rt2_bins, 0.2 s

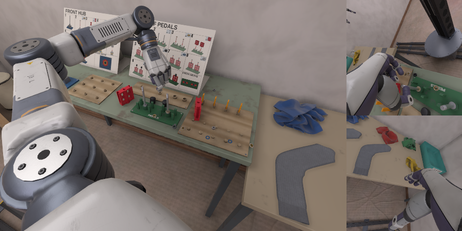R 425 -440 254, 0 0 -100, 100 0 0, 96, tips 15 -12 123, 21 106 124, 4 106 125, -13 107 122, -28 104 102. L 408 479 156, 8 -3 -100, 31 95 0, 16, tips 17 -25 107, 17 -69 108, 6 -43 74, -10 -40 66, -21 -39 59. Base. Head 47 46. Camera 105 59 536, 47 51 -72, 74 -68 0

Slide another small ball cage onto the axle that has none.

0 128 128 128 128 128 128 0 128 128 128 128 128 128 128 128 128 128 128 128 128 128 128 126 129 124 128 125 101 213 128 128 128 128 128 128 128 128 128 128 128 128 128 128 128 128 128 128 128 128
